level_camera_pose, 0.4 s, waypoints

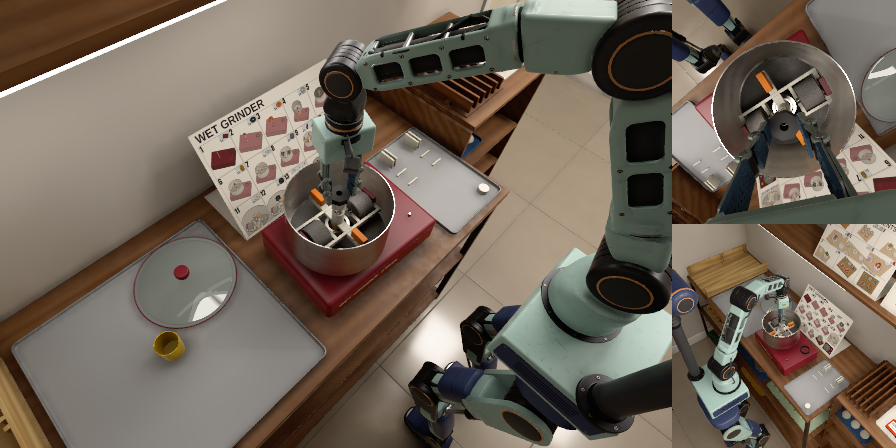R 35 660 509, 1 100 -1, -91 1 -40, 42. Base. Camera 926, 3 84 54, 100 -4 0
R509665377501600499409501460042 B500500500

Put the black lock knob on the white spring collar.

R509667377501600499409501460030
